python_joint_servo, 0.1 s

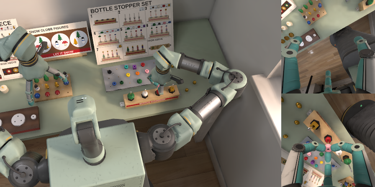R joints 86 67 -89 124 -127 107 93, 390 -324 116, 0 0 -100, -35 94 0, 15, tips 0 -16 132, 14 8 132, -13 7 133. L joints 119 38 -78 117 -103 131 -51, 351 152 375, 0 0 -100, 0 -100 0, 142, tips 0 82 147, 71 -41 147, -71 -41 147. Torso joints 349. Base. Camera -248 -54 1315, 45 -13 -88, -22 -98 3
right.servo_j([1.502, 1.170, -1.551, 2.171, -2.219, 1.875, 1.618])
right.gripper.move(0.015)
right.move_thumb(0.000, -0.016, 0.132)
right.move_index(0.014, 0.008, 0.132)
right.move_middle(-0.013, 0.007, 0.133)
left.servo_j([2.085, 0.656, -1.367, 2.041, -1.791, 2.288, -0.898])
left.gripper.move(0.142)
left.move_thumb(0.000, 0.082, 0.147)
left.move_index(0.071, -0.041, 0.147)
left.move_middle(-0.071, -0.041, 0.147)
torso.move(0.349)
base.move(0.000, 0.000, 0.000)

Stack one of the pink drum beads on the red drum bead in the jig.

right.servo_j([1.458, 1.163, -1.590, 2.162, -2.242, 1.797, 1.658])
right.gripper.move(0.000)
right.move_thumb(0.000, -0.013, 0.130)
right.move_index(0.009, 0.005, 0.129)
right.move_middle(-0.009, 0.005, 0.130)
